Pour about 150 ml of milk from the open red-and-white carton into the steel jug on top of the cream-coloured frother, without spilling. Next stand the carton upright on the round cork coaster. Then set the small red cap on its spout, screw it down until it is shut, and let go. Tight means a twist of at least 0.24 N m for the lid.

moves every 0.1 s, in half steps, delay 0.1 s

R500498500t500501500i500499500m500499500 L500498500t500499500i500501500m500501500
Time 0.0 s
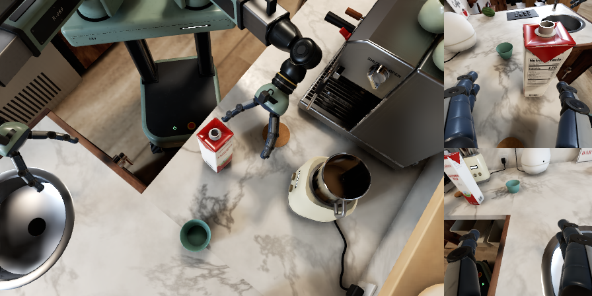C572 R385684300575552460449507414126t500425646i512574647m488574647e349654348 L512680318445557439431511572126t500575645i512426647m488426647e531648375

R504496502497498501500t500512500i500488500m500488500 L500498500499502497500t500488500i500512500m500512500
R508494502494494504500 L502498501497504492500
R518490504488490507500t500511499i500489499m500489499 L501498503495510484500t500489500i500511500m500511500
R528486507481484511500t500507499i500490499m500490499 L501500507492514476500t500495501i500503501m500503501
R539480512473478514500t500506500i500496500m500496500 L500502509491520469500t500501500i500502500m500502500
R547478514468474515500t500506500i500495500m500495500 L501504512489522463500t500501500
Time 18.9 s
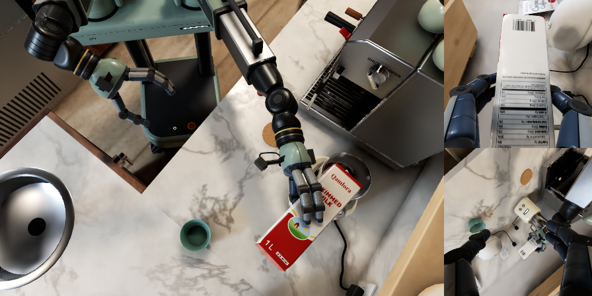C572 R457652326577558472563441550092t500444646i512554647m488554647e406627365 L538645262514500401499600500062t500545645i512466646m488466646e519648346

hold
hold
hold
hold
hold
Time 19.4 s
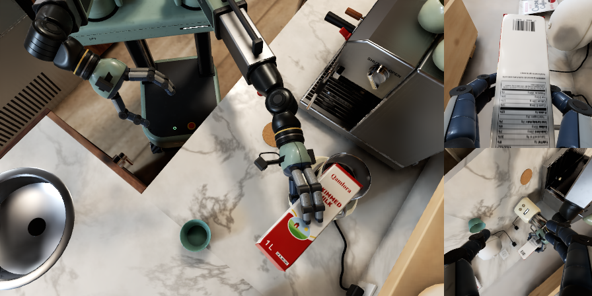C572 R457652326577558472563441550092t500444646i512554647m488554647e406627365 L538645262514500401499600500062t500545645i512466646m488466646e519648346

L497500501504502497500
L497506501508502493500
L497512501514502485500
L497516501520502477500
L499518502526500470500
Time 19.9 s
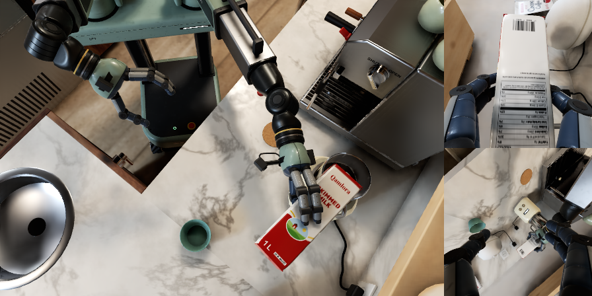C572 R457652326577558472563441550092t500444646i512554647m488554647e406627365 L537647262513503401503600504062t500545645i512466646m488466646e520648346

L500518504530500466500
L504514506534500463500
L506504510535500461500
L510494512535500461500
L510486516534500463500
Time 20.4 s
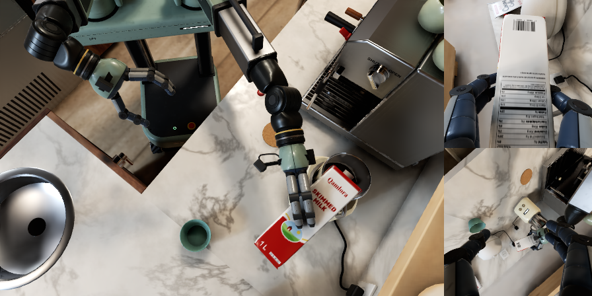C572 R457652326577558472563441550092t500444646i512554647m488554647e406627365 L538651263515520403526593524062t500545645i512466646m488466646e519643345

L496490527536498464500
L478500540535498466500
L454514558535496466500
L437530574536496464500
L432542584536496464500
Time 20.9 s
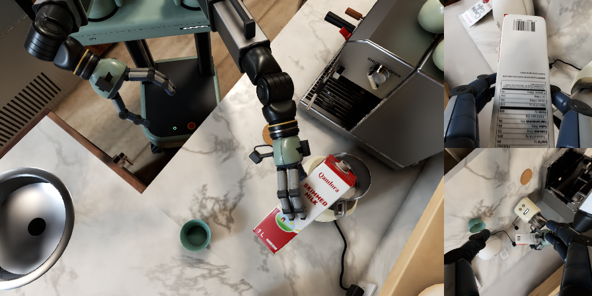C572 R457652326577558472563441550092t500444646i512554647m488554647e406627365 L535653269523538411547576545062t500545645i512466646m488466646e514635346

L438554590536494467500
L455564591537488471500
L472570589539482475500
L487574585538478477500
L494572580537478474500
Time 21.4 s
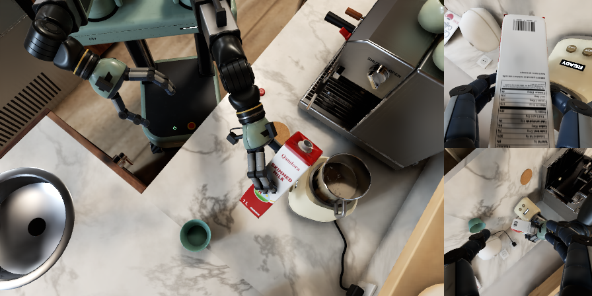C572 R457652326577558472563441550092t500444646i512554647m488554647e406627365 L526665286538552424557552564062t500545645i512466646m488466646e498638356

L497570574537482471500
L498568572536486468500
L504560582536484468500
L514554594535480470500
L527542609530472475500
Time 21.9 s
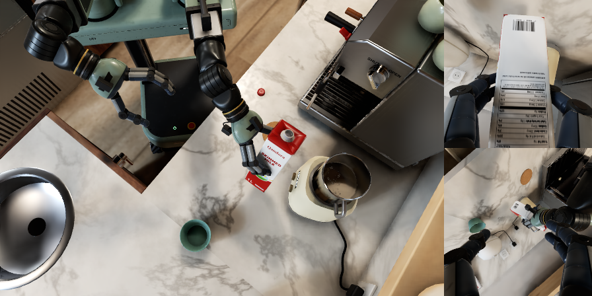C572 R457652326577558472563441550092t500444646i512554647m488554647e406627365 L527679301557559443556523580062t500544645i512465647m488465646e489646360

L536532621527464482500
L540528627522458486500
L541528625519456489500
L536538609513460491500
L526546587511466492500
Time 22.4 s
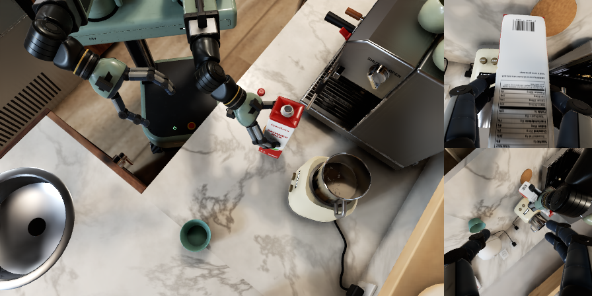C572 R457652326577558472563441550092t500444646i512554647m488554647e406627365 L534687324575559469536504593062t500544645i512465647m488465646e485653368

L516548559
L507540535504486497500
L503524517
L499510506
hold
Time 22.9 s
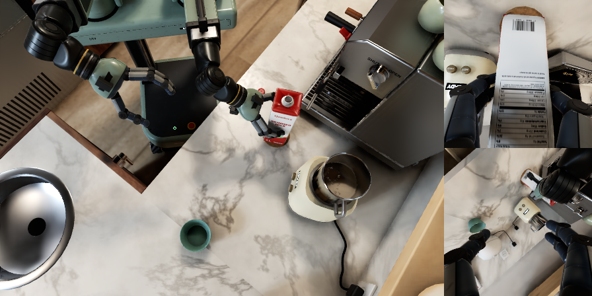C572 R457652326577558472563441550092t500444646i512554647m488554647e406627365 L537695334580557480524500597062t500544645i512465647m488465646e485660371

hold
Li500523495m500522495
hold
L499504502t500474495i500517496m500518496
Lt500479499i500512499m500511500
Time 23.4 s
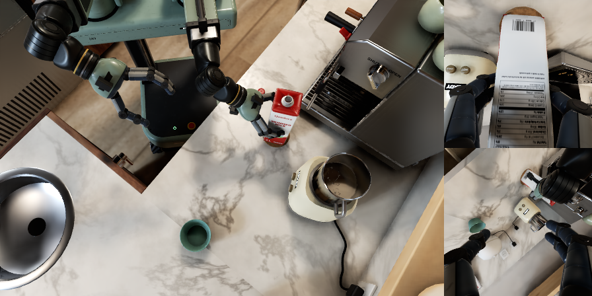C572 R457652326577558472563441550092t500444646i512554647m488554647e406627365 L537695334580557481524500597062t500544645i512465647m488465646e485660371

Lt500499504i500497503m500497503
Lt500519504i500477503m500477503
Lt500530500i500469500m500469500
Lt500529497i500468497m500467497
Lt500516496
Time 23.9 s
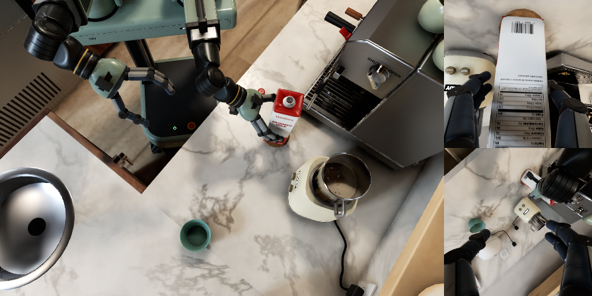C572 R457652326577558472563441550092t500444646i512554647m488554647e406627365 L537695334580557481524499597106t500564648i512441650m488441650e485661371

Lt500507498i500490498
Lt500502499m500497499
hold
L498496499t500495500i500506500m500506500
L486490502501500503500t500487500i500512500m500512500
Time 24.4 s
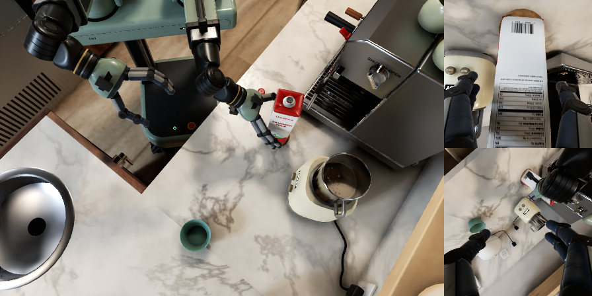C572 R457652326577558472563441550092t500444646i512554647m488554647e406627365 L537695334580557481524499597126t500574645i512426647m488426646e485661371

L468482506501500507500m500512500
L440472513503500513500t500490500i500510500m500511500
L414466520505500518500t500493500i500511500m500511500
L394460526505500522500t500495500i500511500m500512500
L385460530505498527500t500495500i500510500m500511500
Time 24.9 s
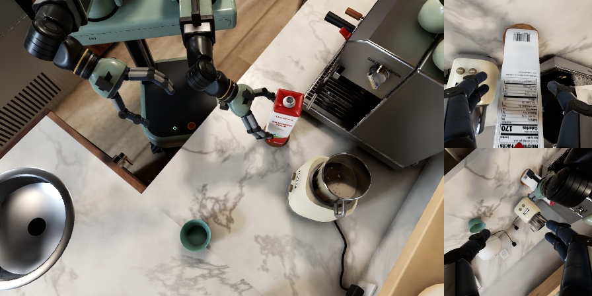C572 R457652326577558472563441550092t500444646i512554647m488554647e406627365 L528692336576563481524500597098t500559646i512443647m488444647e481656372

L412472530497488528500t500494500i500510500m500511498
L448488528490476529500t500493500i500511496m500512493
L480504526484466528500t500492500i500511493m500512489
L495512524480462526500t500492499i500512486m500513486
L497514523480460526500t500491496i500511487m500511490
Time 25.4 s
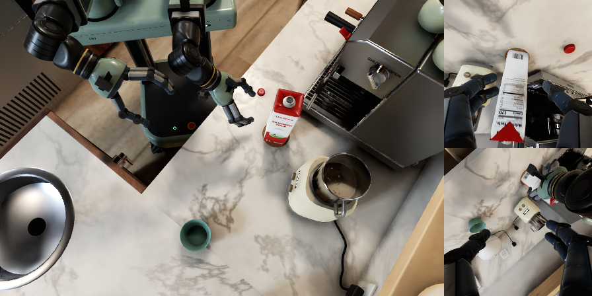C572 R457652326577558472563441550092t500444646i512554647m488554647e406627365 L515688342565574486512508599071t500550646i512460642m488463639e474648375

L496514522480458523500t500491492i500511490m500505494
L497514521480456522500t500491489i500503496m500502498
L495514520480456522500t500488487i500503499m500503499
L493514519481456520500t500490491i500502500
L493514519480454519500t500492495i500501500m500501500
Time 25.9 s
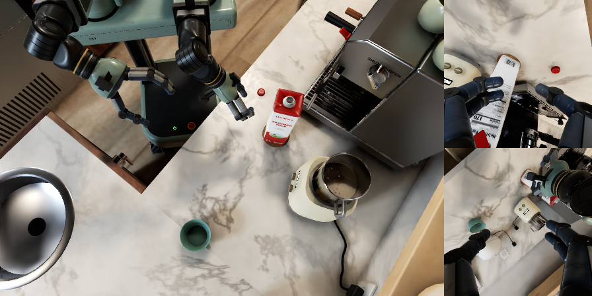C572 R457652326577558472563441550092t500444646i512554647m488554647e406627365 L514692346556582493482521596045t500533633i512471631m488472631e478646375

L491514518480454517500t500501504i500504499m500504499
L491512518481454515500t500506504i500501500m500501500
L491512518483454516500t500501499i500501500
L492510516484452514500t500497496
L495510515484452514500
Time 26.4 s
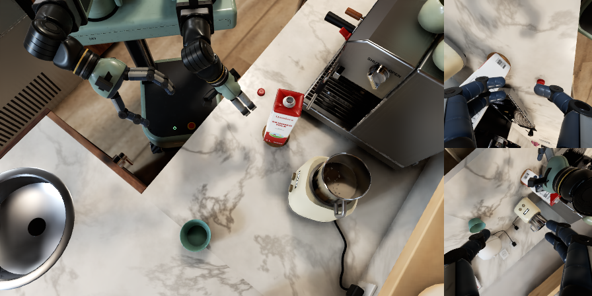C572 R457652326577558472563441550092t500444646i512554647m488554647e406627365 L512695350548588498452528583041t500532632i512474631m488474630e480646376

L497508516483452512500m500499500
L497506514483452512500t500498500
L499504515484452510500
L500502513484450510500
L502500514485450508500
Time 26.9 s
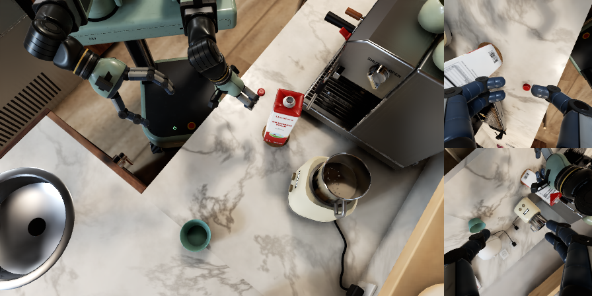C572 R457652326577558472563441550092t500444646i512554647m488554647e406627365 L511696353541591502426532560038t500528630i512474631m488474630e483646376

L505498513485450508500
L506496514485450508500
L507492512485452508500
L509488513485450508500
L512482512485452508500
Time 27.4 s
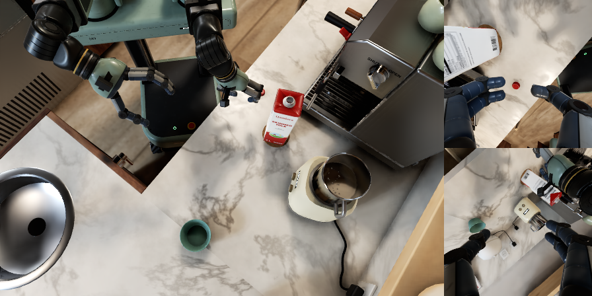C572 R457652326577558472563441550092t500444646i512554647m488554647e406627365 L512696356535594505410532529037t500528630i512474631m488473630e486645376

L513478513483450507500
L516474512484452505500
L515472514484450505500
L517468515484450505500
L520466514483450507500
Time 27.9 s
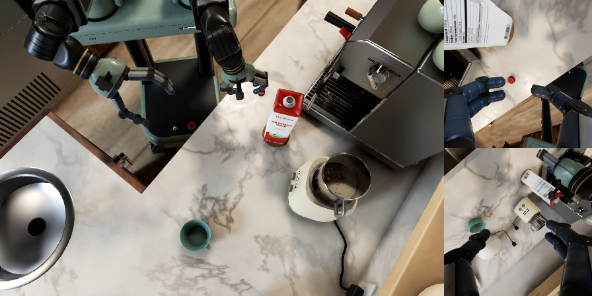C572 R457652326577558472563441550092t500444646i512554647m488554647e406627365 L515692358528596505404529495037t500528630i512474631m488473630e491641378

L521466517485452508500
L521466517485452508500
L520466519485452508500
L520468519485450508500
L521470521487450509500
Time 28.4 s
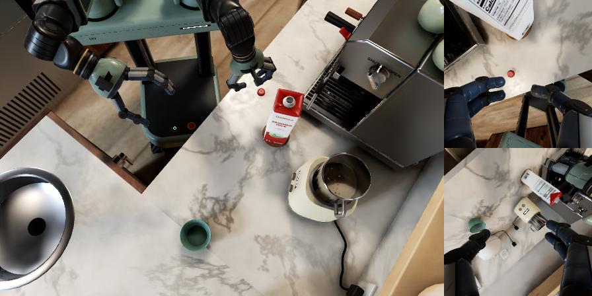C572 R457652326577558472563441550092t500444646i512554647m488554647e406627365 L518686361522598503410521462037t500528630i512474631m488473630e497635381

L521472521488450510500
L521474521488450510500
L518476522490450511500
L518478522489450513500
L520478523489450513500
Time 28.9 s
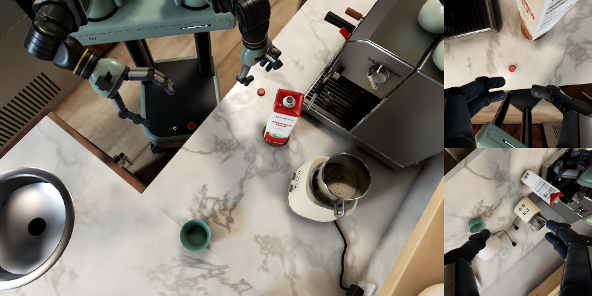C572 R457652326577558472563441550092t500444646i512554647m488554647e406627365 L522681365515599501427512433037t500528630i512474631m488473630e503630385

L520480523491450513500
L520480523491452513500
L518480522492454512500
L516482521492460512500
L514484518494468508500
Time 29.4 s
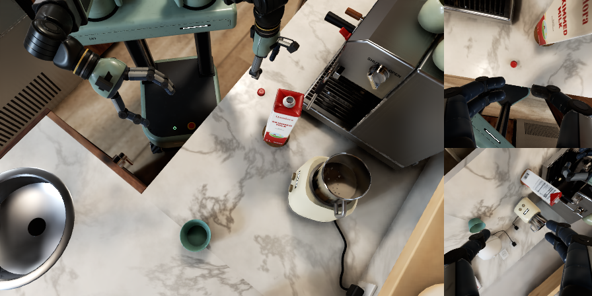C572 R457652326577558472563441550092t500444646i512554647m488554647e406627365 L525677370506600498452501412037t500528630i512474631m488473630e510627390

L512488512496476507500
L507492508
L504496504499492502500
hold
L500498500
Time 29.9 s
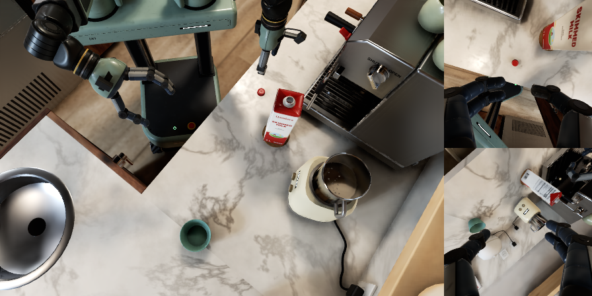C572 R457652326577558472563441550092t500444646i512554647m488554647e406627365 L527675372503600496464497407037t500528630i512474631m488473630e513626393

hold
hold
R500502500 L498502499
R500510500e500512500 L498510499e500512500
R500524500e500526500 L498524499e500526500
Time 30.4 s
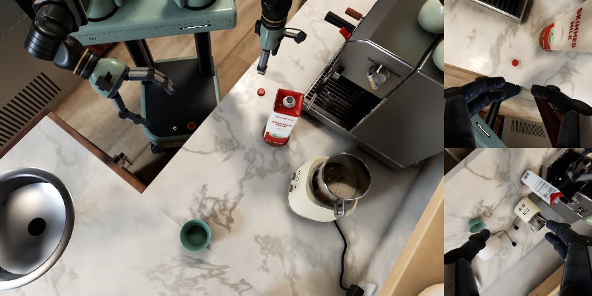C572 R457652326577558472563441550092t500444646i512554647m488554647e406627365 L527676372503600496464497407037t500528630i512474631m488473630e513626393

R498540499e500542500 L500540500e503542499
R498556499e500554500 L500554500e500556500
R498566499e500564500 L500566500e499564502
R500560500e500560500 L500560500e501560503
R500558500e502558501 L500558500e502560501
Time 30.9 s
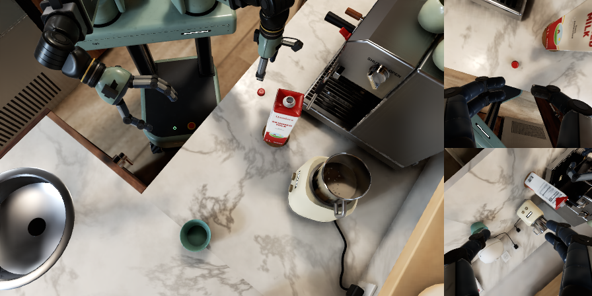C572 R457661326577558472563441550092t500444646i512554647m488554647e406634365 L527685372503600496464497407037t500528630i512474631m488473630e513633393

R500556500e502558501 L500556500e500556500
R500556500e500556500 L498554499e500556500
R500552500e500554500 L498552499e500552500
R500548500e500548500 L498546499e500548500
R498542499e500544500 L500542500e503544499
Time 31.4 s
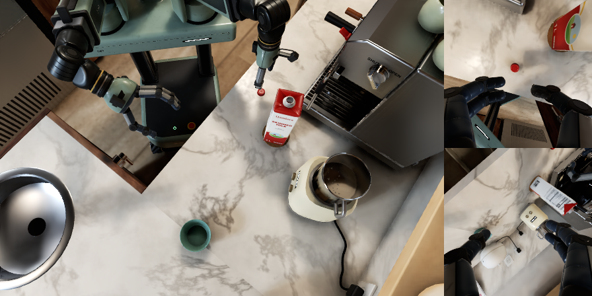C572 R457672326577558472563441550092t500444646i512554647m488554647e406645365 L527696372503600496464497407037t500528630i512474631m488473630e513644393

R498540499e500542500 L500538500e503542499
R498546499e500548500 L500546500e503548499
R500544500e500546500 L500544500e503548499
R500546500e500548500 L500546500e503550499
R500550500e500552500 L500550500e501552498
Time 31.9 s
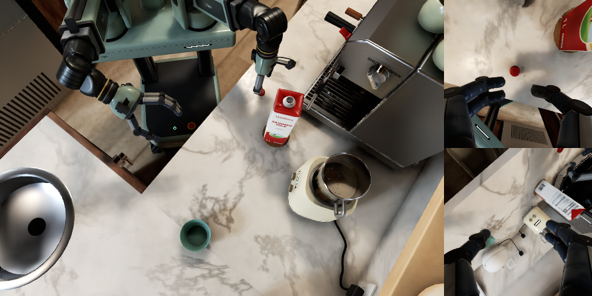C572 R457681326577558472563441550092t500444646i512554647m488554647e406654365 L527704372503600496464497407037t500528630i512474631m488473630e513653393

R500550500e500550500 L498548499e502552501
R500550500e500552500 L498550499e503554499
R500546500e501550498 L498546499e501550498
R500536500e501540498 L500536500e501542498
R498522499 L500522500
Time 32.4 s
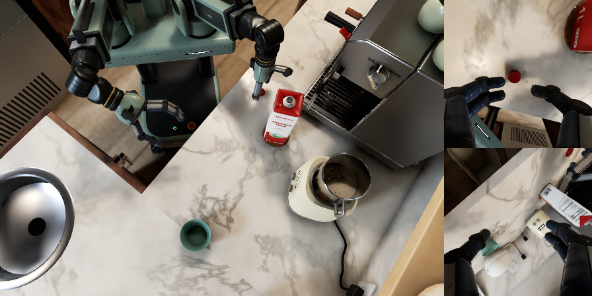C572 R457690326577558472563441550092t500444646i512554647m488554647e406664365 L527714372503600496464497407037t500528630i512474631m488473630e513663393

hold
hold
hold
hold
L500502500
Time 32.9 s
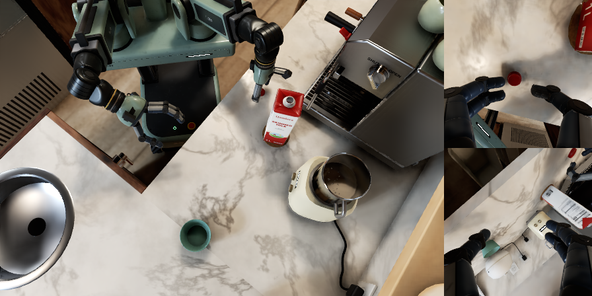C572 R457692326577558472563441550092t500444646i512554647m488554647e406667365 L527716372503600496464497407037t500528630i512474631m488473630e513666393

R500500500 L503504504501498503500
L506506505501496503500
L509506509503496504500
L508508506
L504512504504498502500
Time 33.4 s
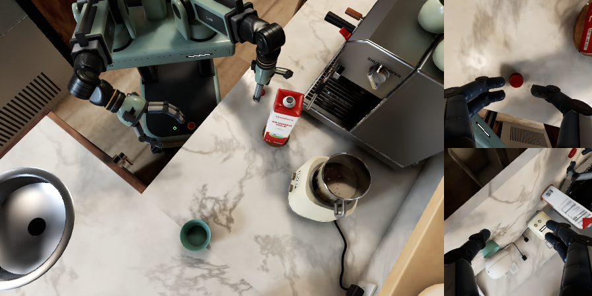C572 R457692326577558472563441550092t500444646i512554647m488554647e406667365 L528717373501600497466498406037t500528630i512474631m488473630e514667393

L502514501
L500516500504500502500
L500516500504500502500
L500516500505500503500
L500514500
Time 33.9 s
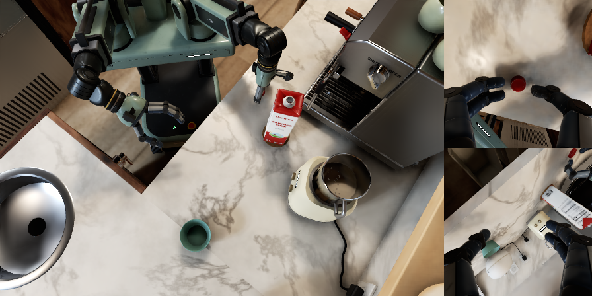C572 R457692326577558472563441550092t500444646i512554647m488554647e406667365 L528720373500600499466499406037t500528630i512474631m488473630e515669393

L498514499
L498514499
L498514499
L500516500
L500516500
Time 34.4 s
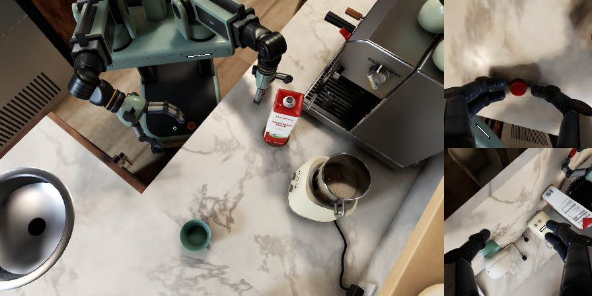C572 R457692326577558472563441550092t500444646i512554647m488554647e406667365 L528723373500600501466500406037t500528630i512474631m488473630e516671392

L500516500
L500498500
Lm500500501
hold
hold
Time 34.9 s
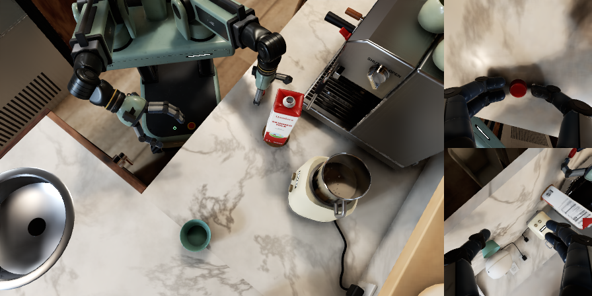C572 R457692326577558472563441550092t500444646i512554647m488554647e406667365 L528723373500600500466500406037t500528629i512473630m488473630e516672392

Lt500499500i500500501
hold
Lt500495500i500505500m500505500
hold
Lt500496500i500505500m500505500
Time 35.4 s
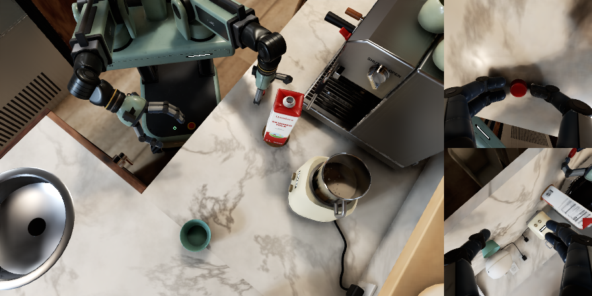C572 R457692326577558472563441550092t500444646i512554647m488554647e406667365 L528723373500600501466500406033t500525630i512475631m488475631e516672392

L500500500t500497500i500505500m500505500
L500502500i500505500m500505500
Lt500498500i500505500m500505500
Lt500497500i500505500m500505500
Lt500496500i500505500m500505500
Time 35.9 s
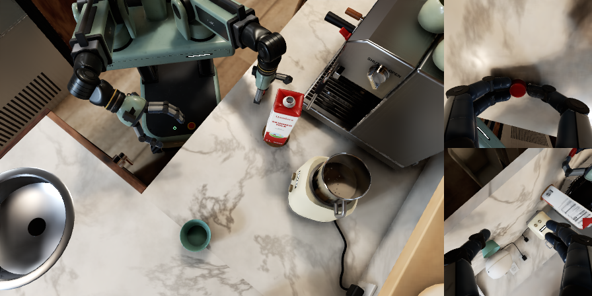C572 R457692326577558472563441550092t500444646i512554647m488554647e406667365 L528723373500600500466500406022t500522629i512482630m488482631e516672392

Lt500500499i500501500m500501500
Lt500498499i500501499m500501499
Lt500496498i500502498m500503498
Lt500495498i500503498
Lt500494498i500504499m500505499
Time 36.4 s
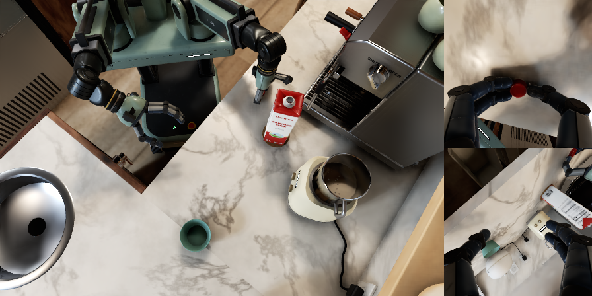C572 R457692326577558472563441550092t500444646i512554647m488554647e406667365 L528723373500600500466500406020t500521629i512484630m488484630e516672392

hold
Li500505499
hold
hold
R500496500 L498500499
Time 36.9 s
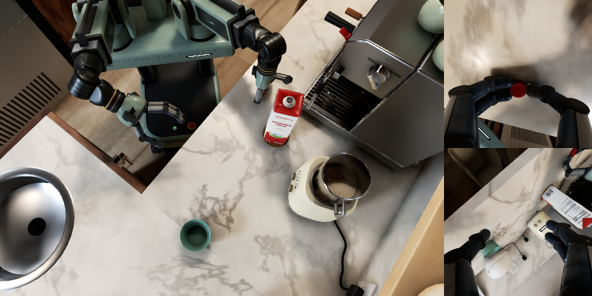C572 R457692326577558472563441550092t500444646i512554647m488554647e406667365 L528723373500600501466500406019t500521629i512484631m488484631e516672392

R500488500e500490500 L498492499e499492502
R500476500e500478500 L498480499e499480502
R500460500e500462500 L500462500e501462503
R498446499e500448500 L500446500e502448501
R498432499e501436498 L500432500e502436501
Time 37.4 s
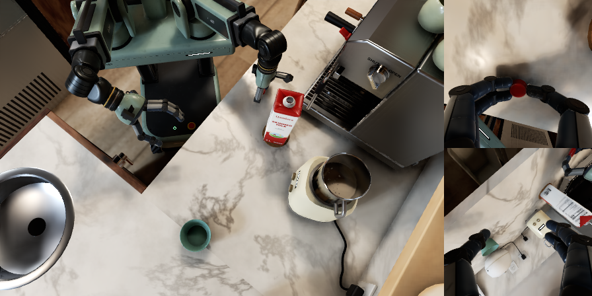C572 R457689326577558472563441550092t500444646i512554647m488554647e406664365 L528720373500600501466500406019t500520629i512484631m488484631e516669392

R498434499e501436498 L500432500e500436500
R500436500e500438500 L500434500e500436500
R500438500e500438500 L500436500e500438500
R500438500e500438500 L498438499e500438500
R500438500e500438500 L498438499e500438500
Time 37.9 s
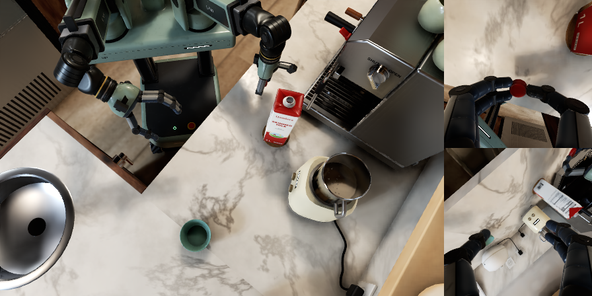C572 R457676326577558472563441550092t500444646i512554647m488554647e406652365 L528707373500600500466500406019t500520629i512484631m488484631e516657392

R500436500e500436500 L498436499e500436500
R500436500e500436500 L500436500e502436501
R498434499e500436500 L500434500e502436501
R498436499e500438500 L500436500e502438501
R498440499e500442500 L500440500t500496499i500505497m500505497e500442500
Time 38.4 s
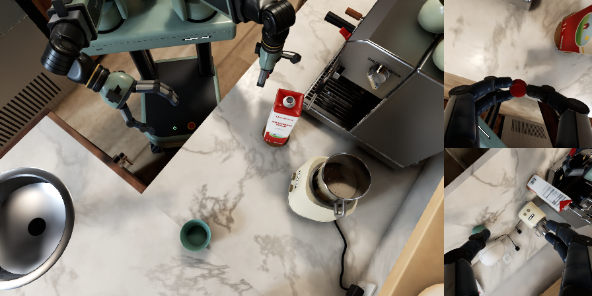C572 R457664326577558472563441550092t500444646i512554647m488554647e406640365 L528695373500600500466500406019t500520629i512484631m488484631e516645392

R500446500e500446500 L500444500e500446500
R500444500e500444500 L500444500e500444500
R500442500e500442500 L498442499e500442500
R500446500e500446500 L498446499e499446502
R498456499e500456500 L498456499e499454502
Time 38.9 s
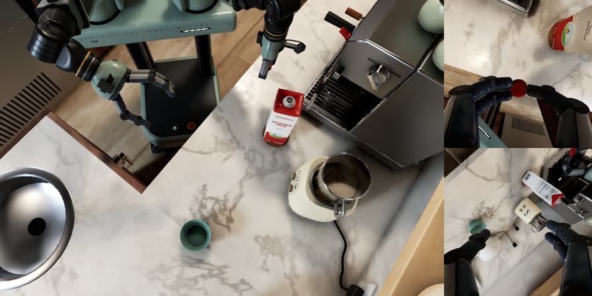C572 R457653326577558472563441550092t500444646i512554647m488554647e406629365 L528684373500600501466500406020t500521630i512484631m488484631e516634392

R498472499 L500470500
hold
R500492500
hold
hold
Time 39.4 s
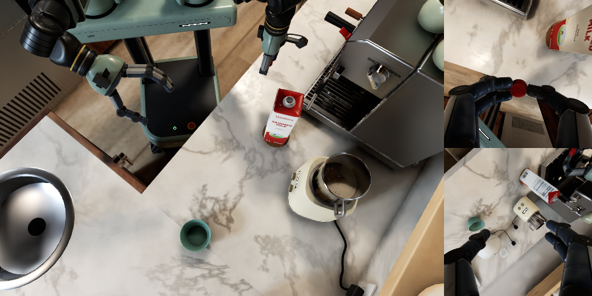C572 R457649326577558472563441550092t500444646i512554647m488554647e406624365 L528680373500600501466500406020t500521630i512484631m488484631e516628392

hold
R500498500 L499496497
R510506503497496501500 L504486488499496497500
R522514506492492503500 L511472478499492493500
R541530511485486504500 L519448461497484487500
